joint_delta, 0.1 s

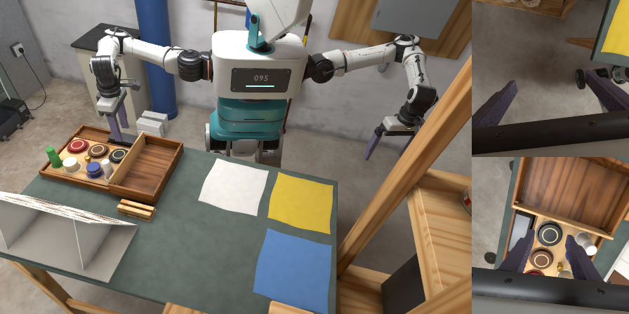R joints 87 119 -70 128 -78 102 -72, 207 -490 154, 0 0 -100, 99 -15 0, 58. L joints 11 106 -7 113 106 -88 21, 341 452 152, 0 0 -100, 0 -100 0, 128. Torso joints 345. Base. Camera 1034 -197 898, -68 11 -73, 8 99 7

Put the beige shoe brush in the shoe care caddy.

R500500500501500500500500 L507501493501500500499500 B500500556
